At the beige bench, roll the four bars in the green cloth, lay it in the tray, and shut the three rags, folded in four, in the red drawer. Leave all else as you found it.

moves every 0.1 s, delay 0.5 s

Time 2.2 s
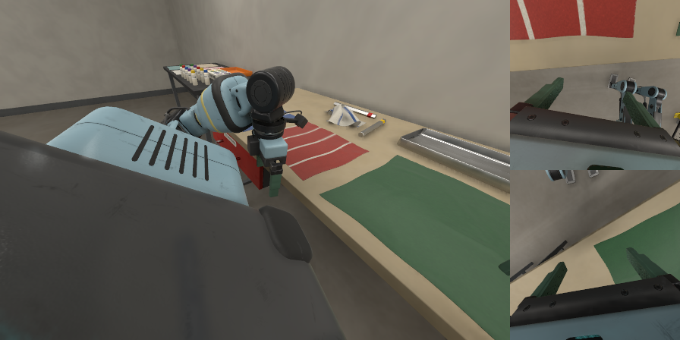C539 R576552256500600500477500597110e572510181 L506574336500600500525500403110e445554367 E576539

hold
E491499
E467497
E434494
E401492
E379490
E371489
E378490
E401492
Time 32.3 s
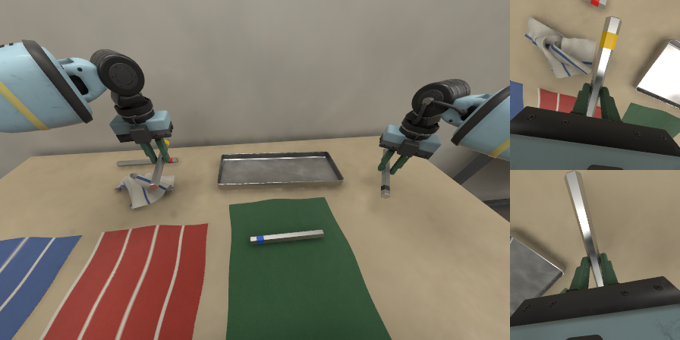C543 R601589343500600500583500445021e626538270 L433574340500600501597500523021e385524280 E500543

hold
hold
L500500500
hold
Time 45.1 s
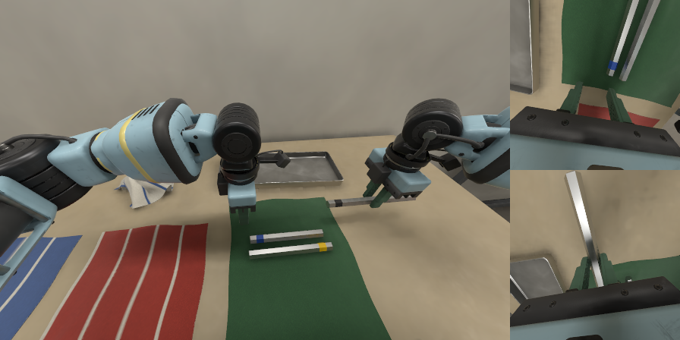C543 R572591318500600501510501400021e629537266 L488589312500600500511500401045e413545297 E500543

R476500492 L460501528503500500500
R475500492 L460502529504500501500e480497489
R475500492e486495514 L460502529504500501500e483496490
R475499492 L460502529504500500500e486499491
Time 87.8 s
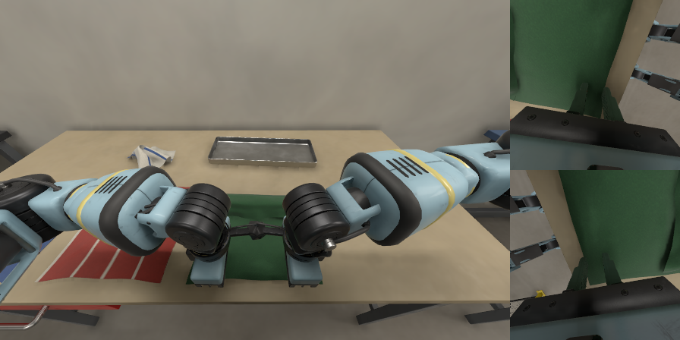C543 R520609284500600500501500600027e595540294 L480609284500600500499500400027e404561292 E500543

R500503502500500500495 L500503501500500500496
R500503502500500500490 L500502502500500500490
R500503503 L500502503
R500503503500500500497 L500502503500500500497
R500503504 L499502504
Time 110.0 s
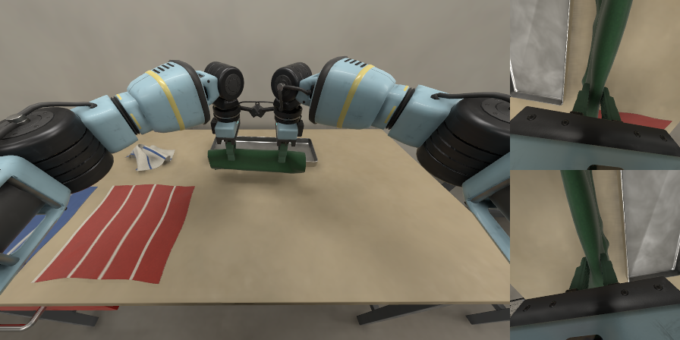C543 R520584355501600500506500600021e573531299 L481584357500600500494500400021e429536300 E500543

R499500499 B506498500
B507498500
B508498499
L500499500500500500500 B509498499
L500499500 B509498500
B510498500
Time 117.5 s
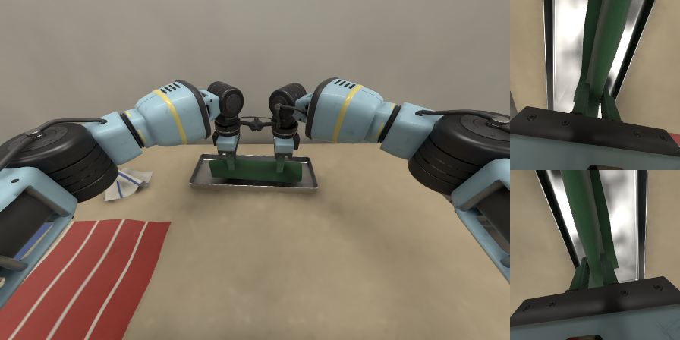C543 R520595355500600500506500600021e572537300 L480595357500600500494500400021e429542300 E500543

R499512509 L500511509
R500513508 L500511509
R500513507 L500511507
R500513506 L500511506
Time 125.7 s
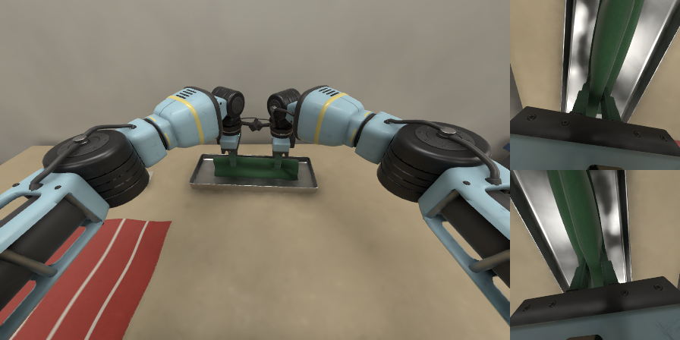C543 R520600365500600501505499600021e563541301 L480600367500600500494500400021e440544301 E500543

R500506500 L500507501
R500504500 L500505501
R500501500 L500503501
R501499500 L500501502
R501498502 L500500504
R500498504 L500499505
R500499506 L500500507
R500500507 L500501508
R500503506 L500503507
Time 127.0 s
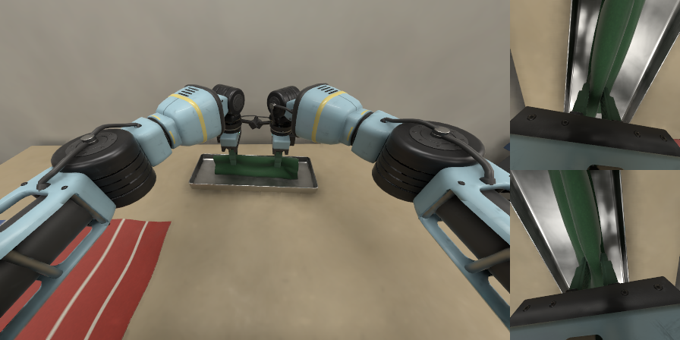C543 R520599367501600500506500600021e558541301 L480599369500600500494500400021e447544300 E500543

R500508501 L500510502
hold
L499509501500500500500
hold
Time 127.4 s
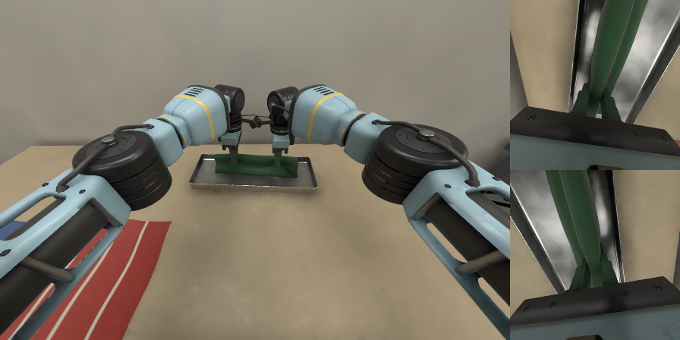C543 R520600369500600500505500600021e556542301 L480600371500600500494500400021e452544299 E500543

hold
R500506500 L500506501
R500503500 L500503501
R500501500 L500501501
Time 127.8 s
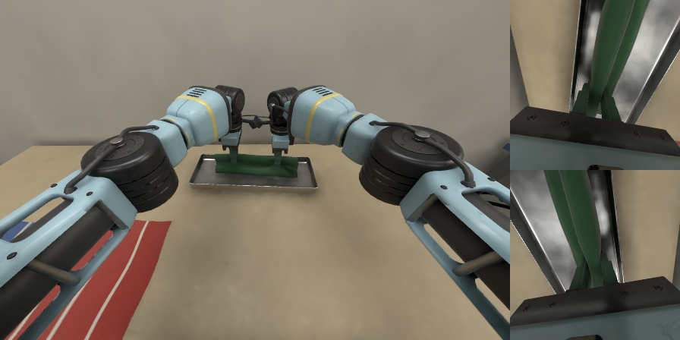C543 R520600369500600501506499600021e555542301 L480600371500600500494500400021e453544299 E500543

R500500500500500500510 L500500501500500500510
R500499500500500500503 L500500501500500500503
R500499500500500500506 L500499500
L500499500500500500504
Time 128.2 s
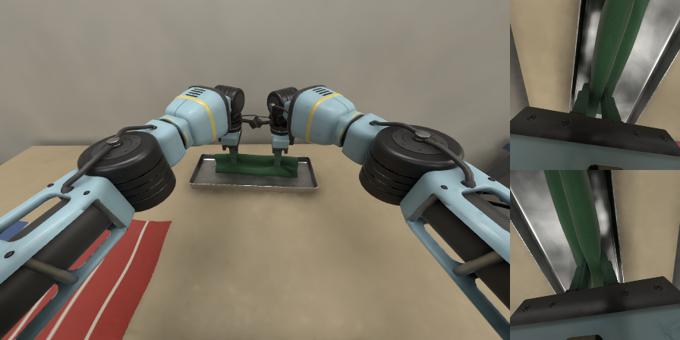C543 R520600369500600501505499600021e555542301 L480600371500600500494500400021e453544299 E500543

R500500500500500500508 L500500500500500500509
hold
R500501500500500500505 L500501500500500500505
hold
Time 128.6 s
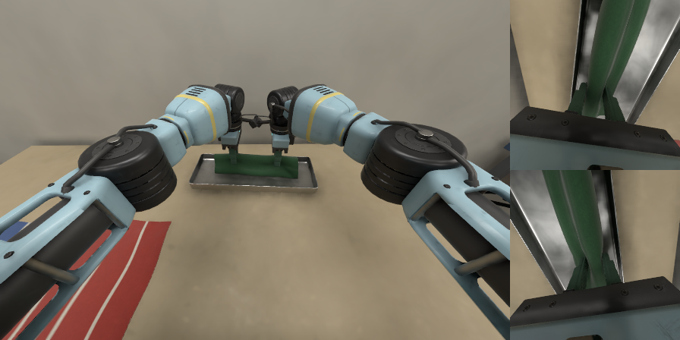C543 R520600369500600500506500600025e556542300 L480600371500600500494500400024e453544298 E500543

hold
R501500500 L500500500
hold
R500500500
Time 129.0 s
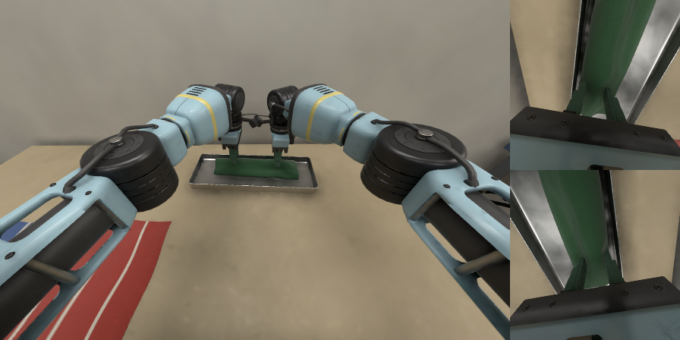C543 R520600369500600500506500600038e556542300 L480599371500600500494500400038e454544298 E500543

hold
hold
hold
hold
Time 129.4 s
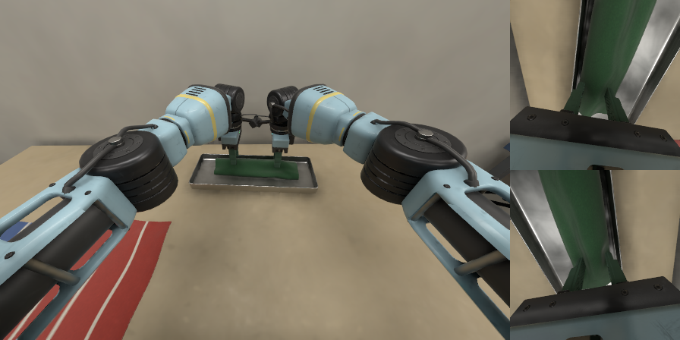C543 R520600369500600501506499600038e556542300 L480599371500600500494500400038e454544298 E500543

hold
hold
hold
hold
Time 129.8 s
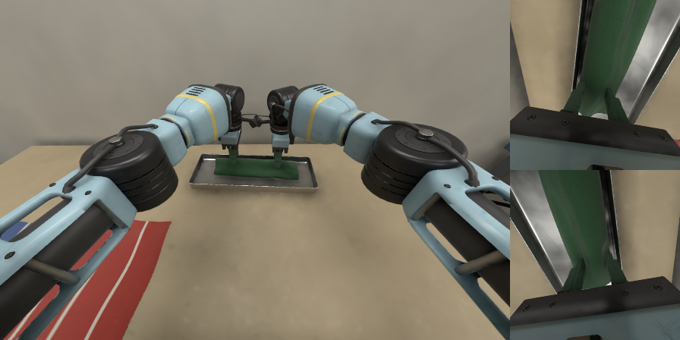C543 R520600369500600501506499600038e556542300 L480599371500600500494500400038e454544298 E500543

hold
hold
hold
R500494499 L500494499
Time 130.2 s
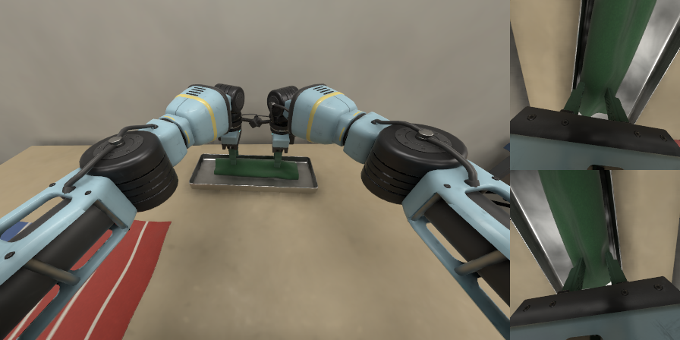C543 R520600369500600501506499600038e556542300 L480599371500600500494500400038e454544298 E500543

R500487499 L500486498
R500480497 L497477496
R499476494 L493475493
R498478489500502500500 L485480490500499497500e454489504
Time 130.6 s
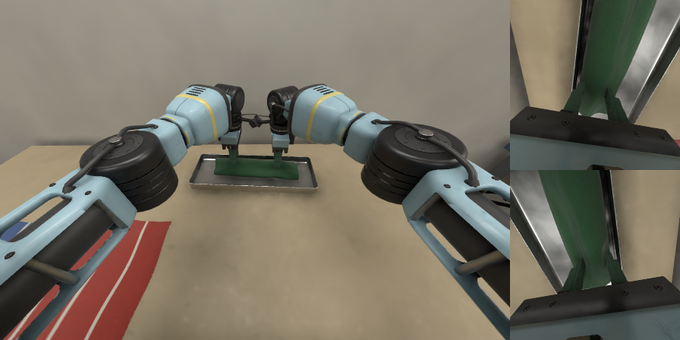C543 R520600369500600501506499600038e556542300 L480599371500600500494500400038e454544298 E500543

R497483483499504500500 L477488487500498494500e441494502
R495486477499506500500 L470492485499498493500e440499497
R494487471500507500500 L466493483499498492500e441502493
R494487467500508500500 L464494481499498492500e442503488
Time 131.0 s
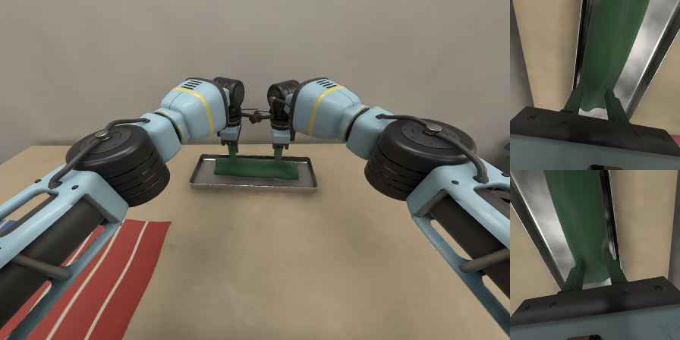C543 R520593368500600501506499600038e558537300 L479592370500600500494500400038e446540300 E500543

R494488466499508500500 L463494481499498492500
R493489469499508500500 L465494483499498492500
R494491473499507500500 L470495485499499493500
R496493479499505500500 L477496488499499495500
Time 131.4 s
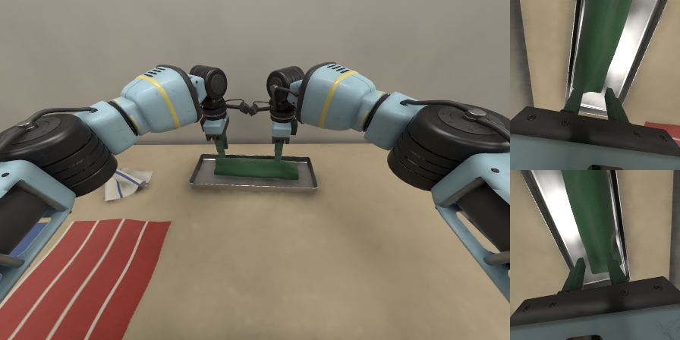C543 R518585359501600500513499599038e569532300 L469586364508600500497501400038e420538298 E500543

R498496485499503500500 L485497492500499496500
R499498492499502501500 L491499496
R499499497
L500500500499500500500
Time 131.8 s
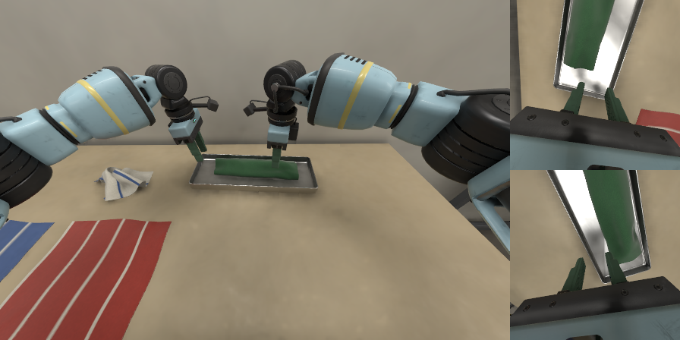C543 R515581345501600501525499597038e576529298 L453583356520598501500501400038e399541291 E500543

hold
L500500500
hold
hold
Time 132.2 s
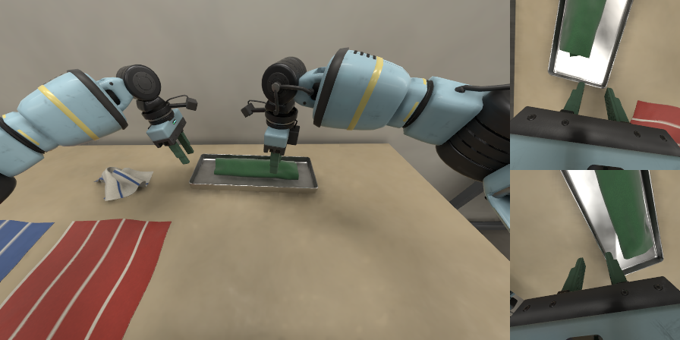C543 R514579340500600500529500596038e578528298 L447582353524597501501501400038e393541288 E500543

hold
hold
hold
hold
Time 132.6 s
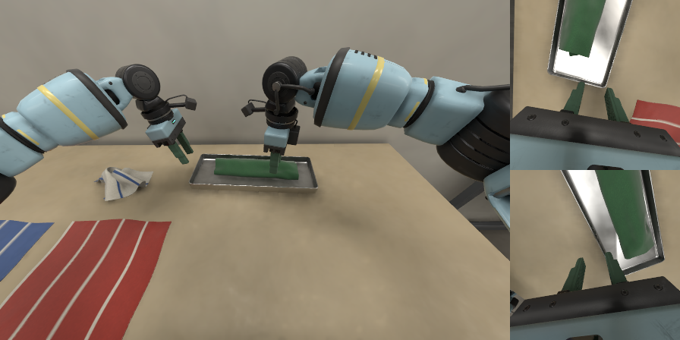C543 R514579340500600500529500596038e578528298 L447582353524597500501500400038e393541289 E500543

hold
hold
hold
hold
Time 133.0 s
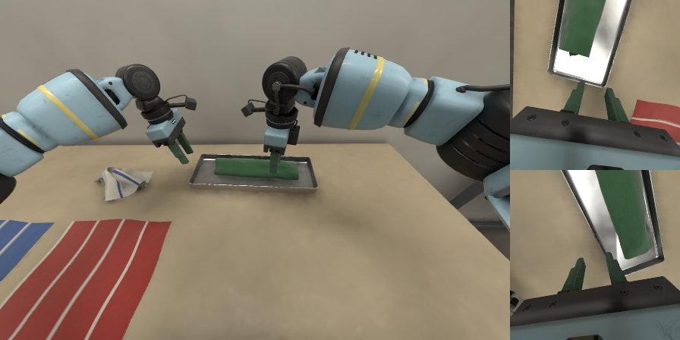C543 R514579340500600499529501596038e578528298 L447582353524597500501500400038e393541289 E500543

hold
B500501500
B500504501
B500507501
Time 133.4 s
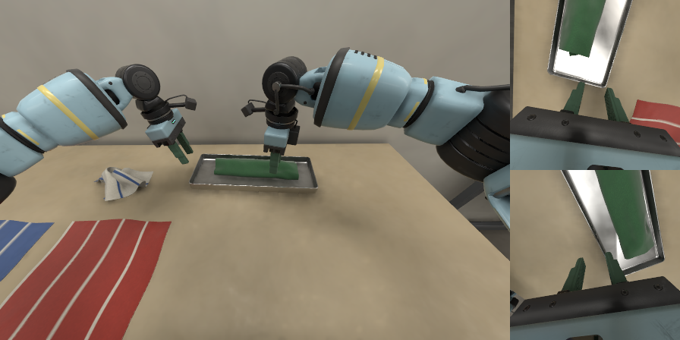C543 R514579340500600500529501596038e578528298 L447582353524597500501500400038e393541289 E500543

B500510502
B500512503
B500515503
B500518503
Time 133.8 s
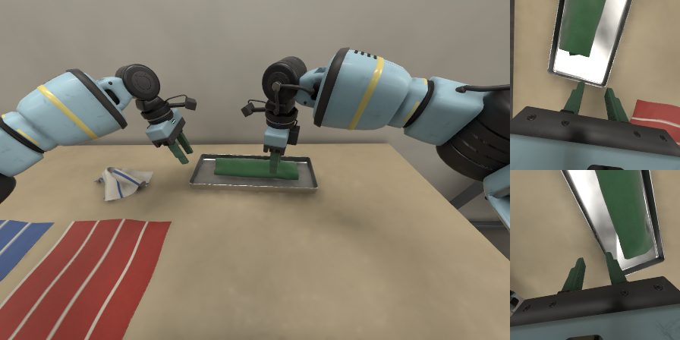C543 R514579340500600500529501596038e578528298 L447582353524597500501500400038e393541289 E500543

B499521504
B499523505
B500525505
B500528505
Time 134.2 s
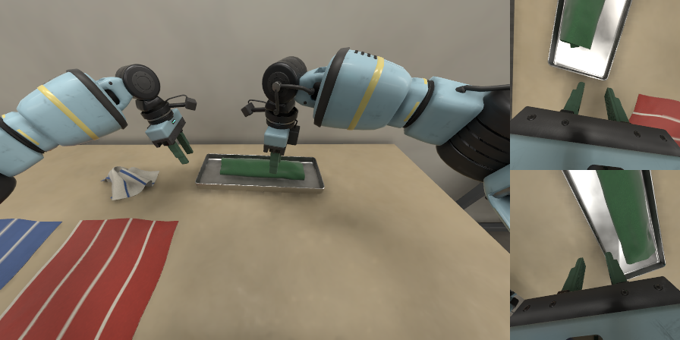C543 R514579340500600500529501596038e578528298 L447582353524597500501500400038e393541289 E500543

B500530506
B500531507
B499533507
B499535507
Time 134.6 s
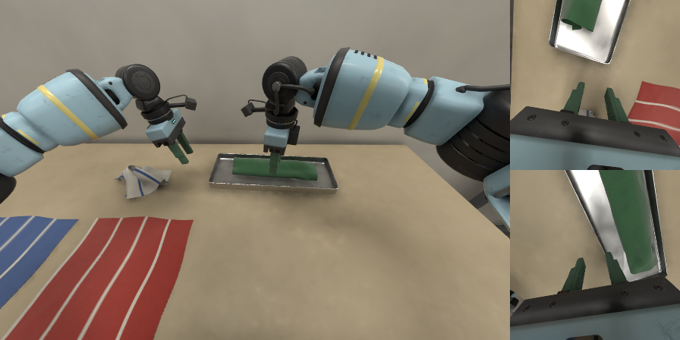C543 R514579340500600500529500596038e578528298 L447582353524597500501500400038e393541289 E500543

B499536507
B500537507
B500537507
B500538508
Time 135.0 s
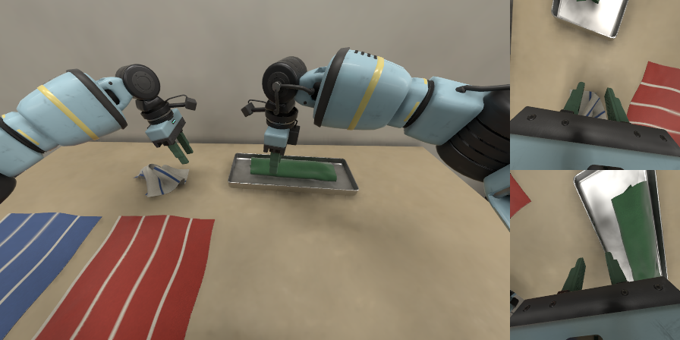C543 R514579340500600499529501596038e578528298 L447582353524597500501500400038e393541288 E500543

B499539508
B499539508
B499538507
B500538507
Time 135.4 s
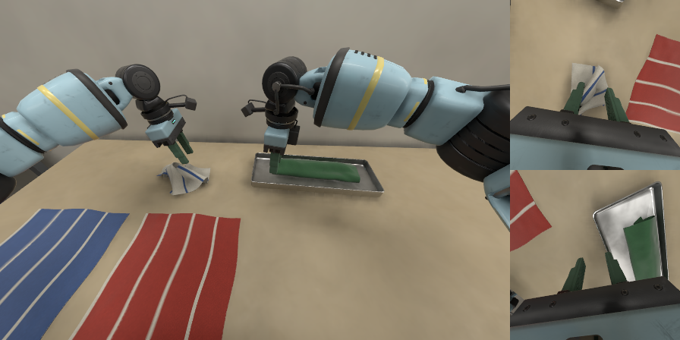C543 R514579340500600499529501596038e578528298 L447582353524597500501500400038e394541289 E500543

B500538508
B499537508
B499536507
B500535507
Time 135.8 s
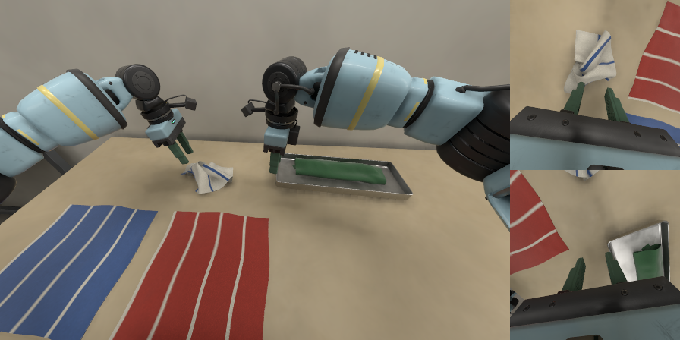C543 R514579340500600500529500596038e578528298 L447582353524597500501500400038e394541289 E500543

B500533507
B500532506
B500530506
B499528505
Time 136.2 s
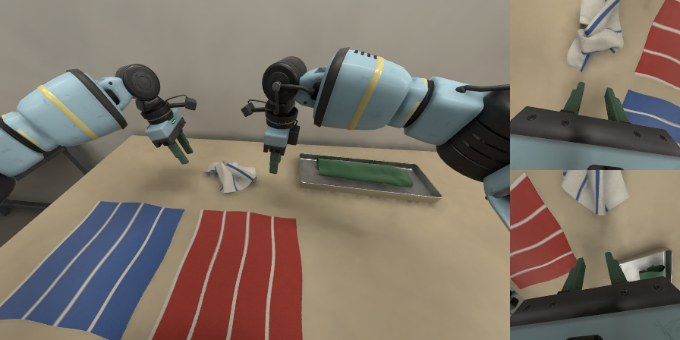C543 R514579340500600500529500596038e578528298 L447582353524597500501500400038e394541289 E500543

B499525505
B500523505
B500521504
B500519503
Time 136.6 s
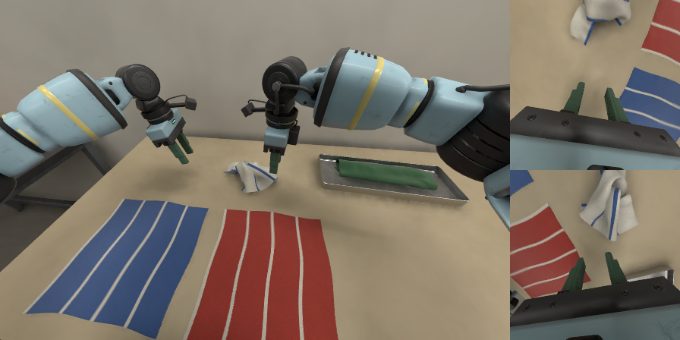C543 R514579340500600499529501596038e578528298 L447582353524597500501500400038e394541289 E500543

B500516503
B500513503
B500510502
B500507502
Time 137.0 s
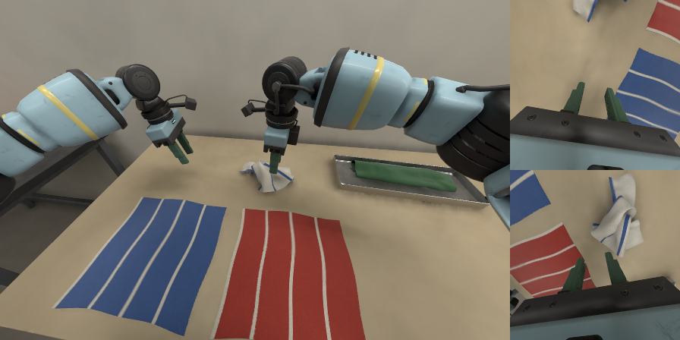C543 R514579340500600499529501596038e578528298 L447582353524597500501500400038e394541289 E500543

hold
hold
hold
hold
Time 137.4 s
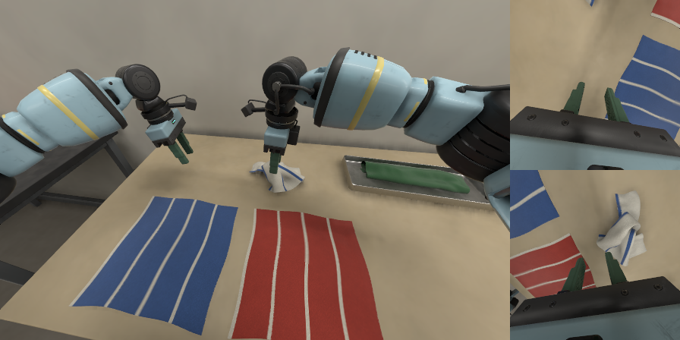C543 R514579340500600500529500596038e578528298 L447582353524597500501500400038e394541289 E500543

R501501502500500500489 L501500499500498500492
R504502504500499500500 L504501497499495501500
R508504507 L507501496499491502500
R511506510500499500500 L510501495499488502500
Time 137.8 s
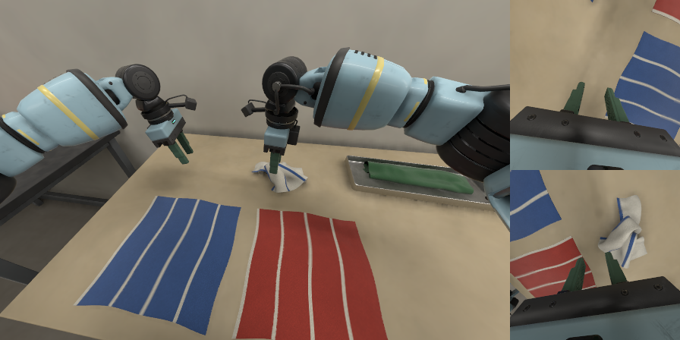C543 R514579340500600500529501596038e578528298 L447582353524597500501500400038e393541289 E500543

R512506512500498500500 L511501493498486503500
R513506513500498500500 L511501492498485503500
R514507513500498500500 L512501492498484503500
R514507513501498500500 L512502492498484503500
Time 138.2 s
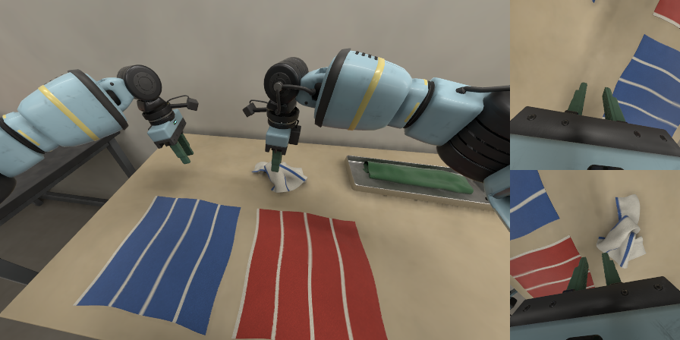C543 R516580341500600499528501596027e579528298 L449582352523597501509499400030e394541289 E500543

R513507513501498500500 L512502493498485503500
R513507513500498500500 L512501493498485503500
R513507513500498500500 L512501492498484503500e506495503
R513506513500498500500 L512501491498484503500e508493504
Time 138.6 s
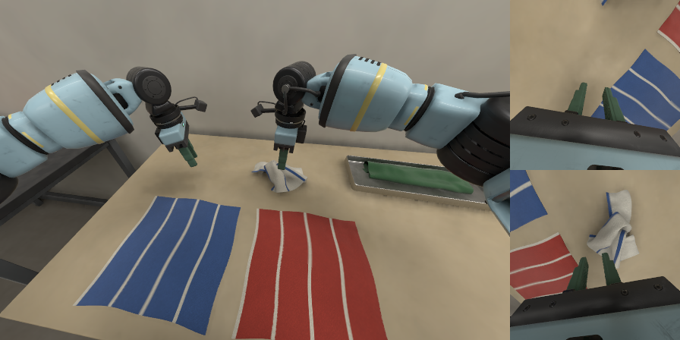C543 R522583347500600499525501597027e580531298 L454583349518598503531498405030e395541289 E500543

R513506513500498500500 L513501491497484503500
R513506513501498500500 L513501492498484503500
R513509513501498500500 L512503492498485503500
R513506514500498500500 L512501492498485503500
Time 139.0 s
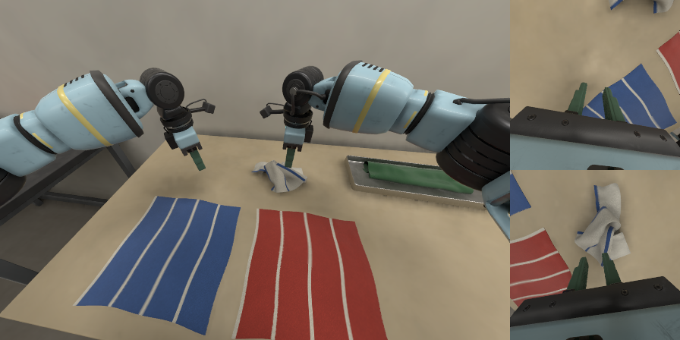C543 R527585352500600500522501597027e581533298 L459583346512599504553497415030e397539291 E500543

R513506513500498500500 L511501492498484503500
R512506512500498500500 L511501492498485503500
R511506511500498500500 L510501493498487502500
R509505509 L509501494499489502500
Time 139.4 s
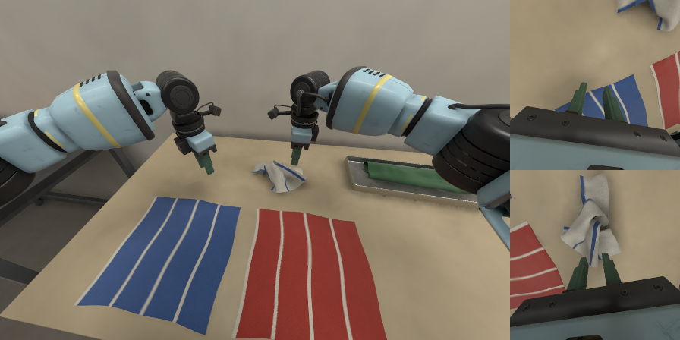C543 R533589358499600500519500598027e581535298 L465584342506600503572497431030e401538293 E500543

R507503506501499499500 L506501496499492502500
R504502504 L504500498499495501500
L502500499
hold
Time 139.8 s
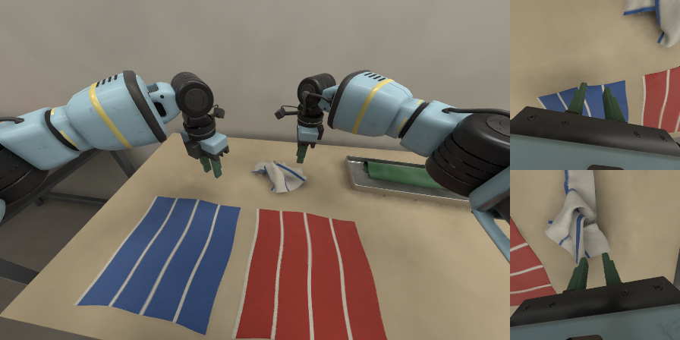C543 R539592364499600499516501599027e579537299 L470585339502600501586499449030e406538294 E500543

hold
hold
hold
hold
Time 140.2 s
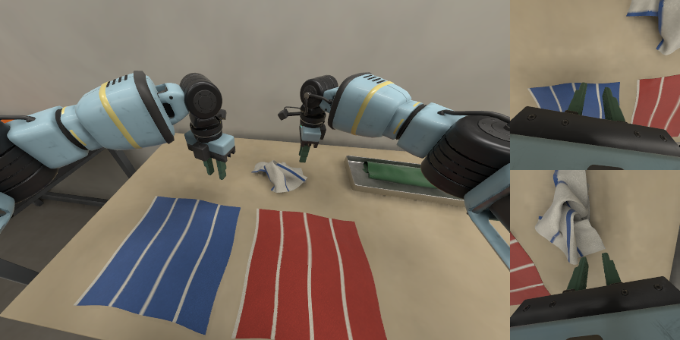C543 R541593366500600500515500599027e579538299 L472585337500600500590500457030e408538295 E500543

hold
hold
hold
hold
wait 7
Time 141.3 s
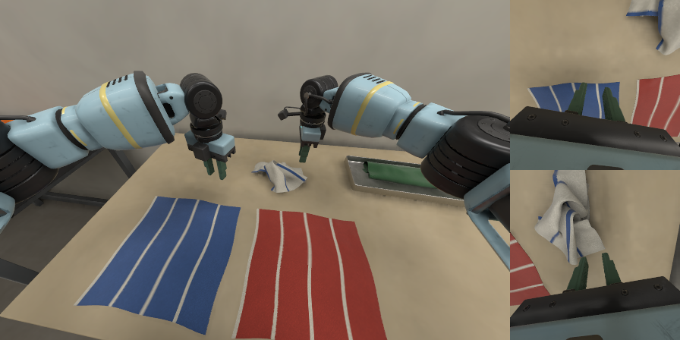C543 R541593366500600500515500599027e579538299 L472585337500600500590500456030e408538295 E500543

hold
R500500500500500500503
R500504500500499500500
R500508500500498500500
R500514500500497501500
R500519500500496501500
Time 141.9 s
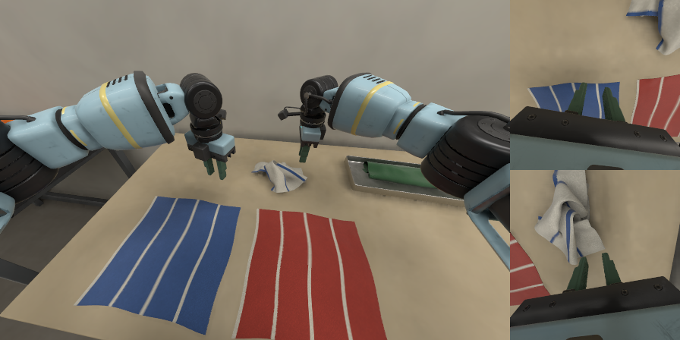C543 R541593366500600500515500599027e579538299 L472585337500600500590500456030e408538295 E500543

R500522500500496500500
R500522500500496500500
R500521500
R500518500
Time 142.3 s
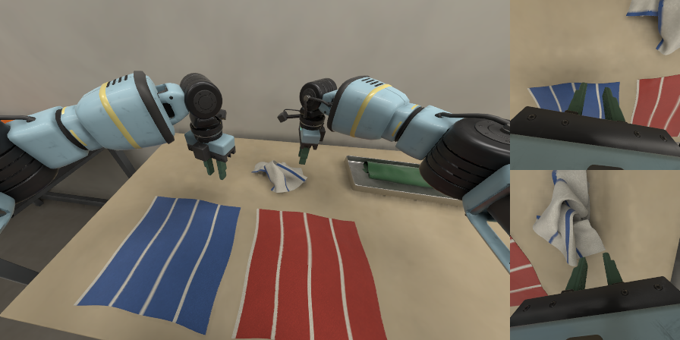C543 R541596366500600500513500599030e579539299 L472585337500600500590500456030e408538295 E500543

R500513500
R500507500
hold
hold
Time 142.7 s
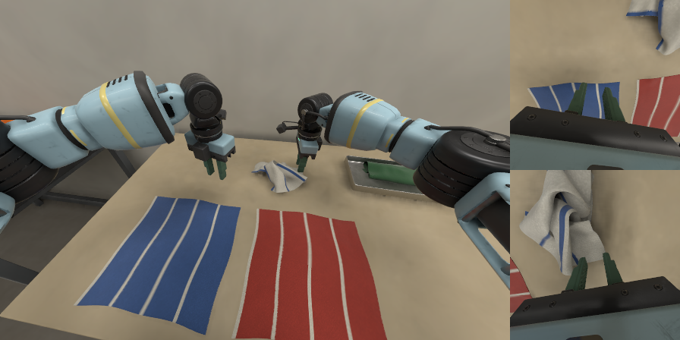C543 R541606366499600500507500600030e579544299 L472585337500600500590500456030e408538295 E500543

hold
R499502499500500500496
R499502498500500500491
R500502498
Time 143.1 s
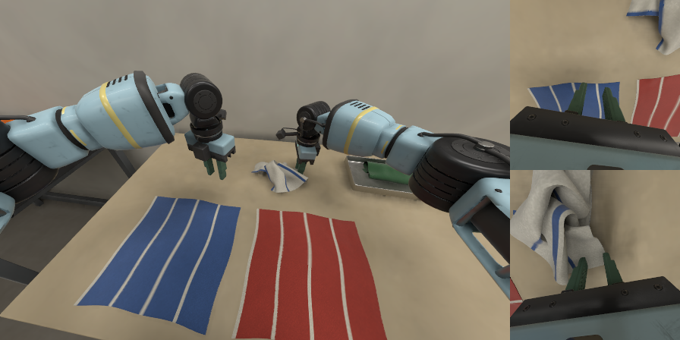C543 R541609366499600500507500600030e579546299 L472585337500600500590500456030e408538295 E500543

R500502498500500500497
R500502497
R500502497500500500495
R500502497
R500502498500500500496
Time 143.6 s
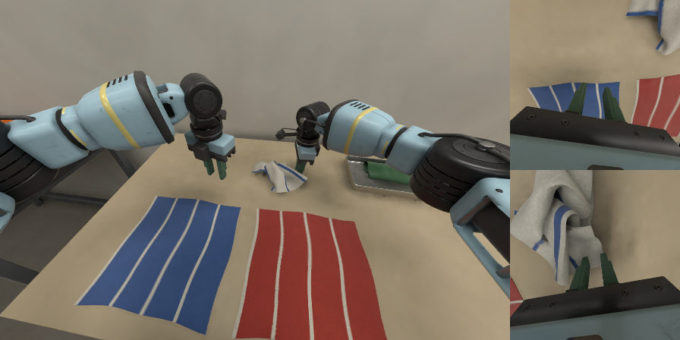C543 R541609365499600500507500600021e579546299 L472585337500600500590500456030e408538295 E500543

R500502498
R500502498499500500495
R500502497499500500495
R500502497
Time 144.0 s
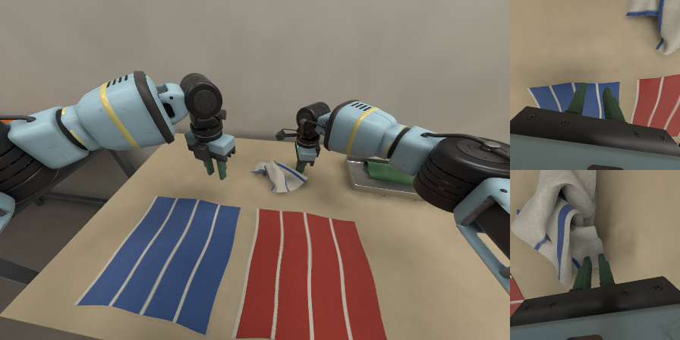C543 R540609364500600500507500600014e581546299 L472585337500600500590500456030e408538295 E500543

R500502497
R500502499500500500500
hold
hold
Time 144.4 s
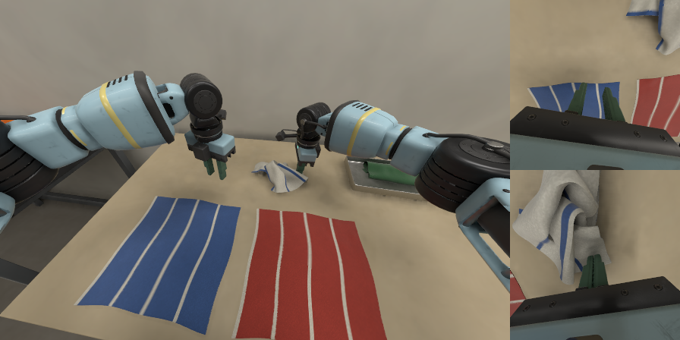C543 R540609363500600500507500600000e581546299 L472585337500600500590500456030e408538295 E500543

R500494500
R500487499500500500540
R499485499500500500540
R499487499500500500536
R498493500
